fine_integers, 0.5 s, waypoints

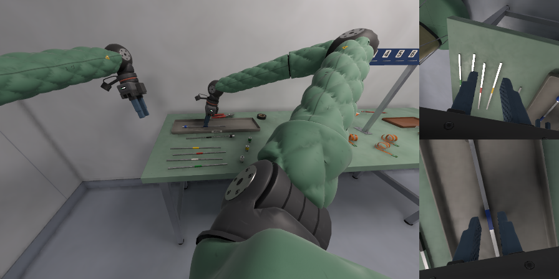R 486 -737 833, 23 15 -96, 54 -84 0, 24. L 600 -425 989, -33 5 -94, 48 -85 -21, 32. Camera 101 -87 1229, 40 -72 -56, -88 -48 0
48627,-73743,83300,-29153,-8542,-4040,2411,59976,-42518,98913,-28630,-7860,4635,3179

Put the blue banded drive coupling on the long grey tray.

45704,-73406,90574,-29151,-8551,-4027,2411,59942,-42456,98969,-28644,-7869,4614,3178
